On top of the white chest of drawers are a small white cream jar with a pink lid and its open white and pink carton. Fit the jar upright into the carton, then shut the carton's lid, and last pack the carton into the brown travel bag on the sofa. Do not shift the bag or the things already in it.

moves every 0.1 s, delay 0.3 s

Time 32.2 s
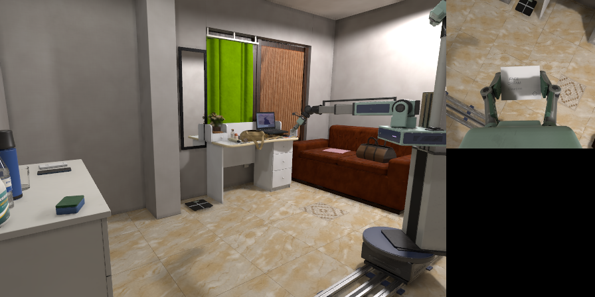C510 R660560840449582527548500588065e704512805

B468467481
B466464480
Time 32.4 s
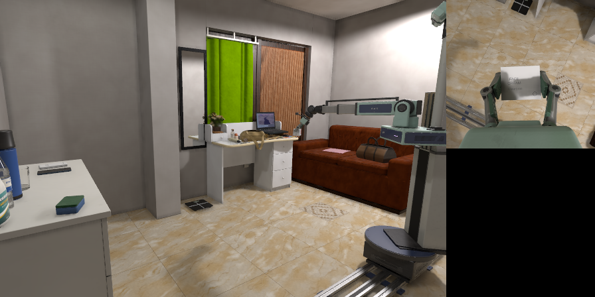C510 R667560845450582528549500587065e713512811

B464461478
B462458477
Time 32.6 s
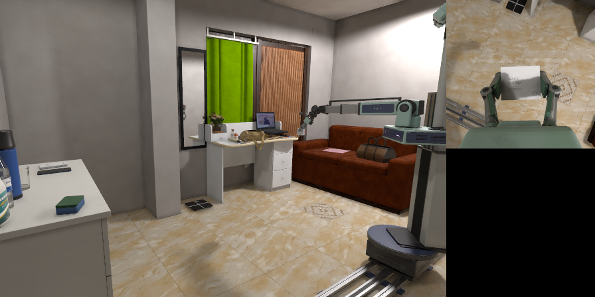C510 R678560854450582529551500586065e724512819

B461455476
B460452475
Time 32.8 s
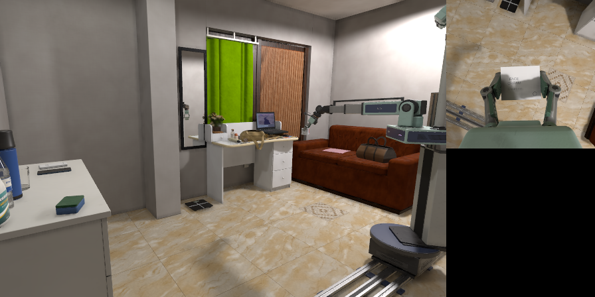C510 R692560864451582531554501584065e737512828

B459449473
B459446473
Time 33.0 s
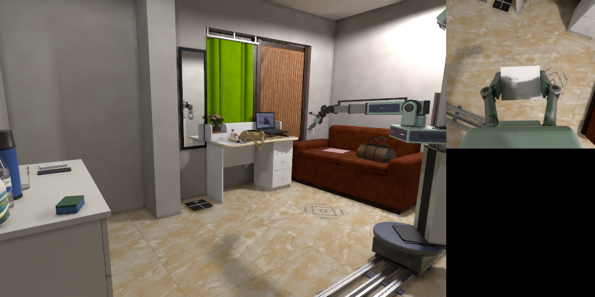C510 R707560875452582532557500582065e752512838

B459444472
B459443472
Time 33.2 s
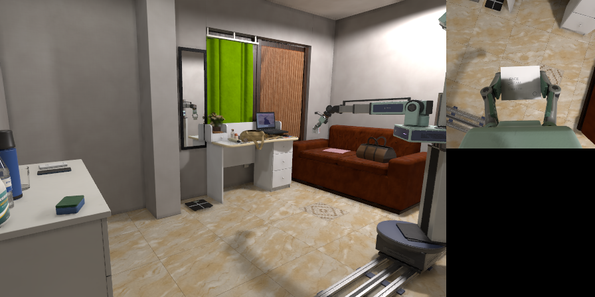C510 R729560890454582534560500580065e768512849

B459440471
B460438471
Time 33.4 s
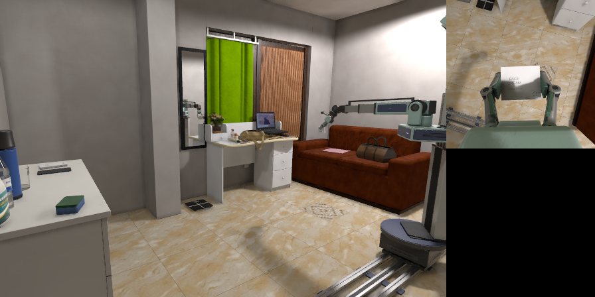C510 R744560900455582536563500578065e786512861

B461437470
B463436470
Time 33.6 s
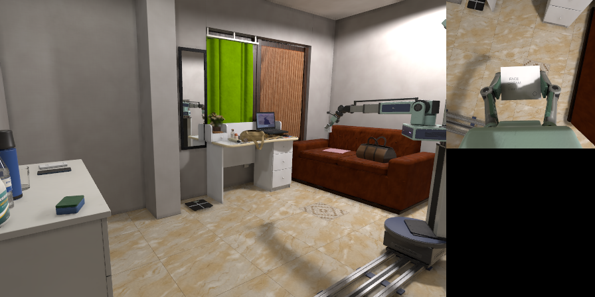C510 R765560914457582538566501575065e806512873

B464434470
B465433471
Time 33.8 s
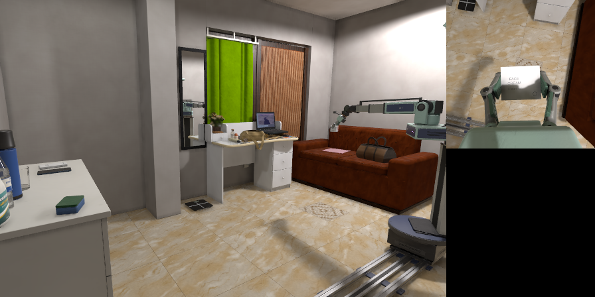C510 R792560931459582540570501571065e825512885

B467433471
B469434471
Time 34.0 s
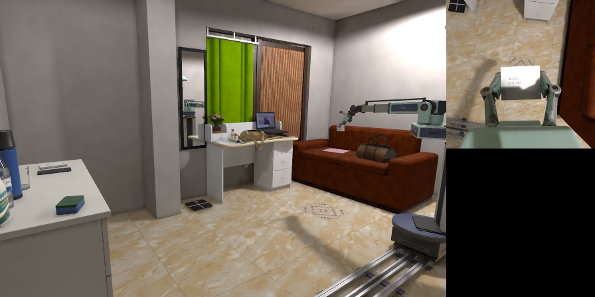C510 R815560944461582542573501568065e846512897

B471435471
B473435472
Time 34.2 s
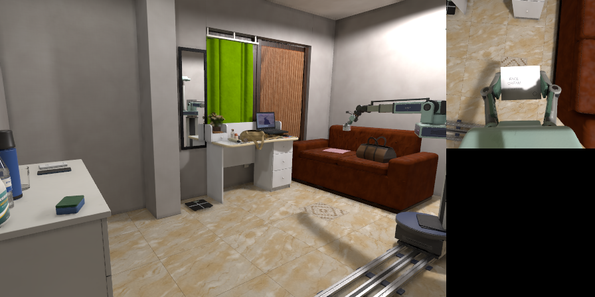C510 R837560957463582544576501564065e866512909

B475436472
B477437473
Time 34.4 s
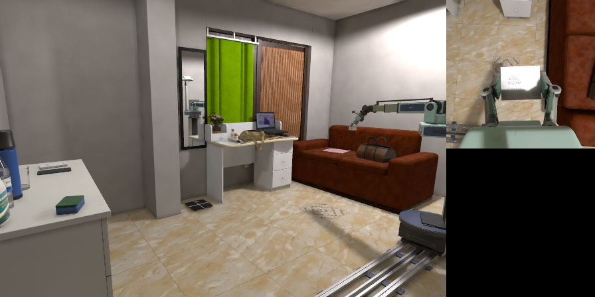C510 R860560970464582545579501561065e887512920

B480439474
B482441475
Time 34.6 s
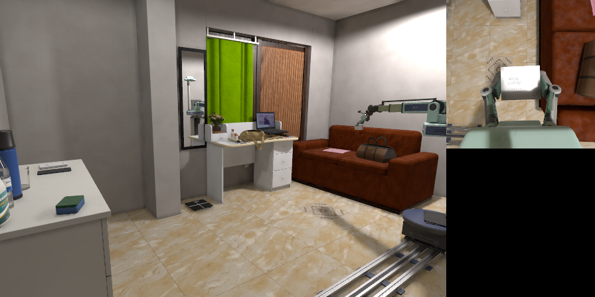C510 R882560981466582547582501558065e906512930

B483444476
B485446477
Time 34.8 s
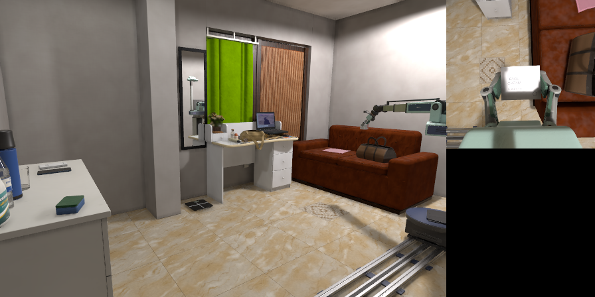C510 R903560992468582548584501554065e925512940

B487449479
B488452480
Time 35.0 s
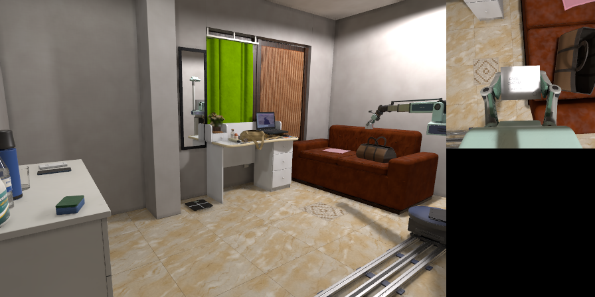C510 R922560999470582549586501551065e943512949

B490455481
B492459482
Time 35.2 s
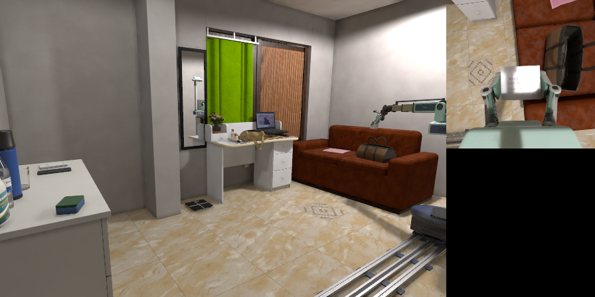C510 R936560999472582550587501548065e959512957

B493463484
B494467486
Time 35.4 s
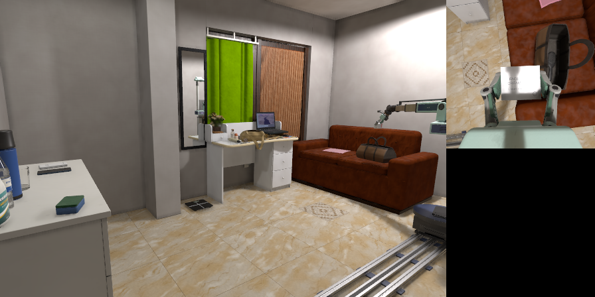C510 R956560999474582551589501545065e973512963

B495471488
B496475489
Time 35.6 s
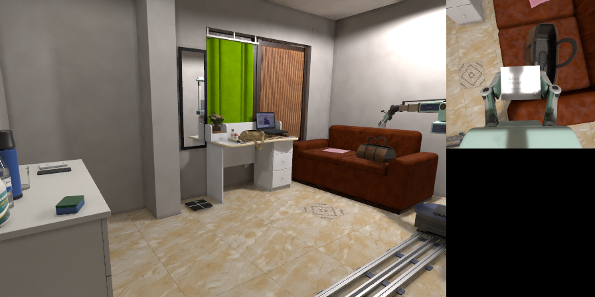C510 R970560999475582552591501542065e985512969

B497479491
B498483493
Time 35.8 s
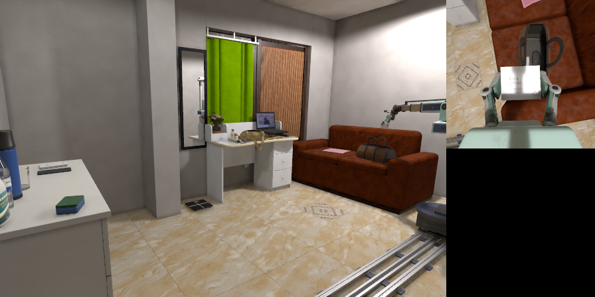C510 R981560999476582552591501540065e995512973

B499489495
B499496496
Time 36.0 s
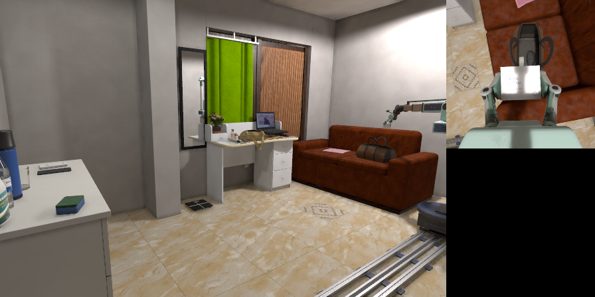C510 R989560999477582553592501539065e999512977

hold
hold
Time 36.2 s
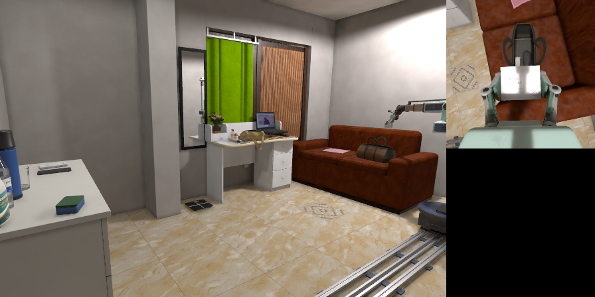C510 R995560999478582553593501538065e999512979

hold
hold
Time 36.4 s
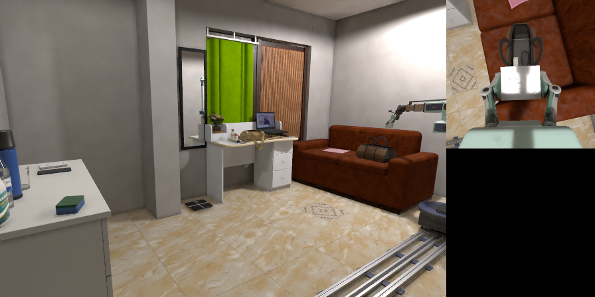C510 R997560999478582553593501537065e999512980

hold
hold
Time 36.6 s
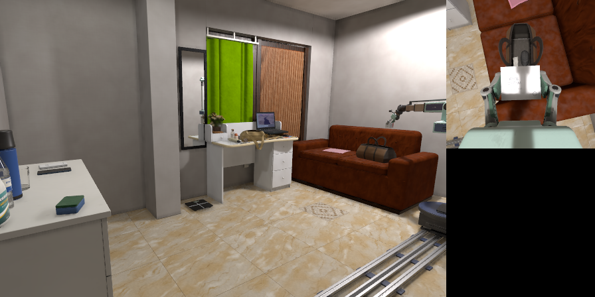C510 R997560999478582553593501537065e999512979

R500501500
R500506500e500506500
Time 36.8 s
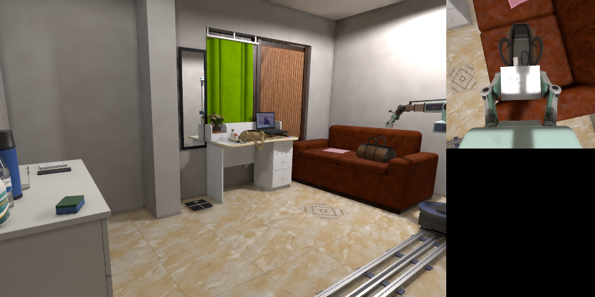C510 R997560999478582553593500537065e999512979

R500514500e500514500
R500524500e500524500
R500531500e500531500
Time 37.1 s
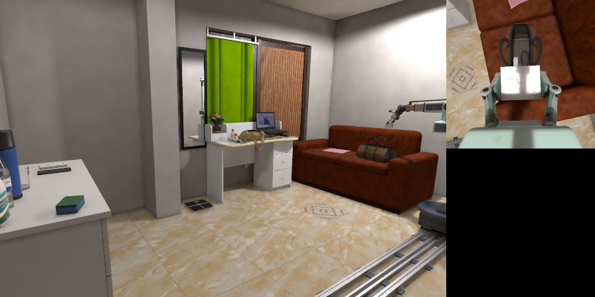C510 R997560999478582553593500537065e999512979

R500533500e501533499
R500531500e500531500
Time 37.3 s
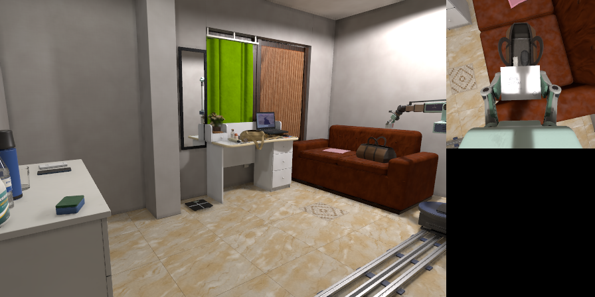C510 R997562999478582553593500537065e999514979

R500529500e500529500
R500524500e500525500
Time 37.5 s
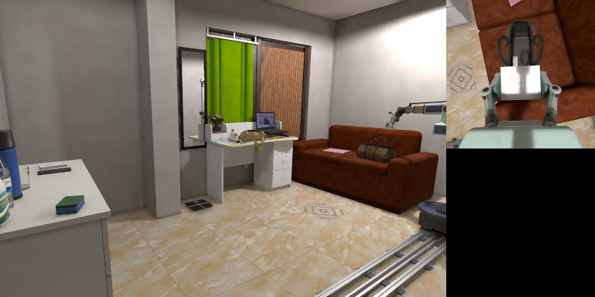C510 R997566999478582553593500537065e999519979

R500517500e500518500
hold
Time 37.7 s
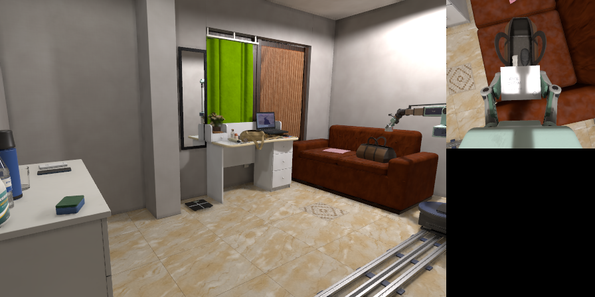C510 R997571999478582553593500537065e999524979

hold
hold
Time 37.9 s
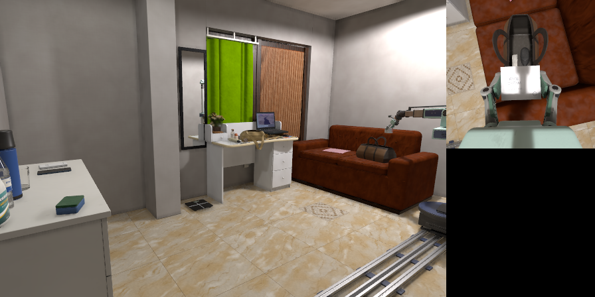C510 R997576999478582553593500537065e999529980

hold
R498509505
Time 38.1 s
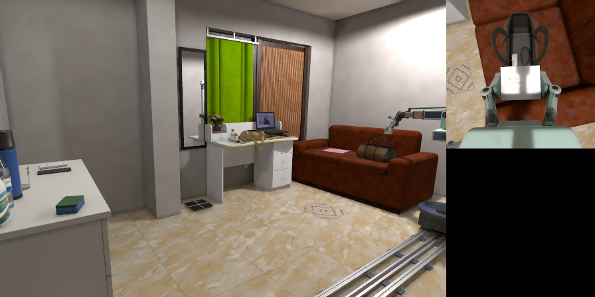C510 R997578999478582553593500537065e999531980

R495518512
R491531522
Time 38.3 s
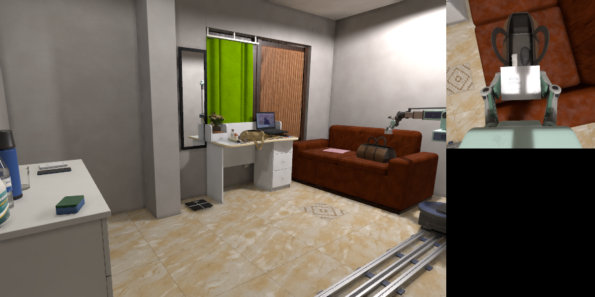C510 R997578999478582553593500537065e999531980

R488541529
R486550535500501500500
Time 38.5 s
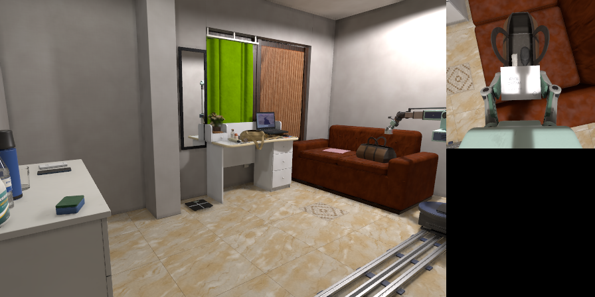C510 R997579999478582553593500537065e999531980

R484555538
R484557540
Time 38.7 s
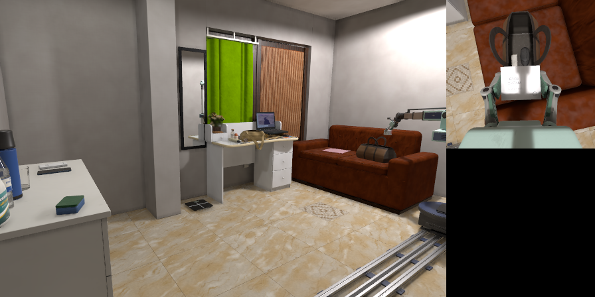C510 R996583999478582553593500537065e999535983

R483557541
R483557541
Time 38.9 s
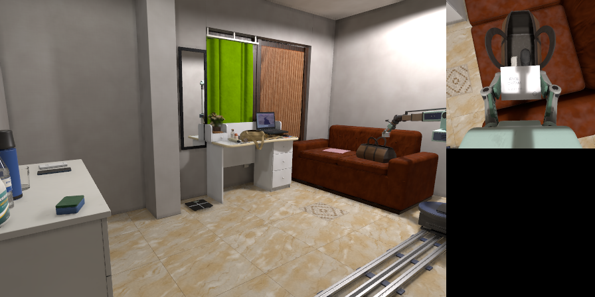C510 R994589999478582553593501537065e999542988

R483558541
R484556542
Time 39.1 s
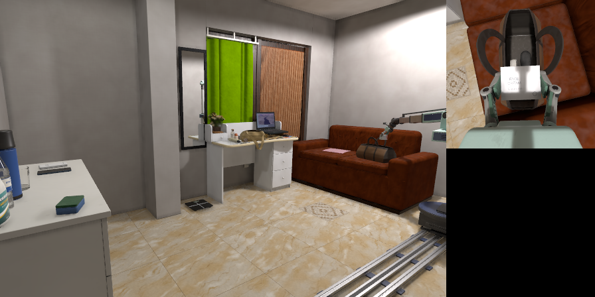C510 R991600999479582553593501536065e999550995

R484555541
R485553539
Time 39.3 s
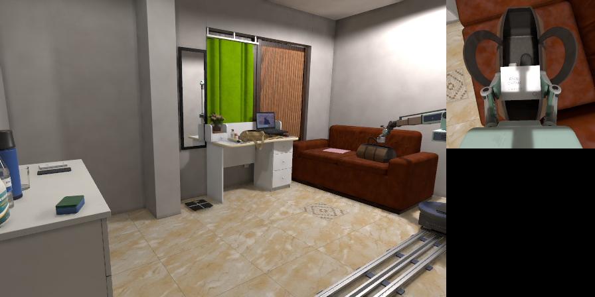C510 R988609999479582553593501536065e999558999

R485549538
R486546536
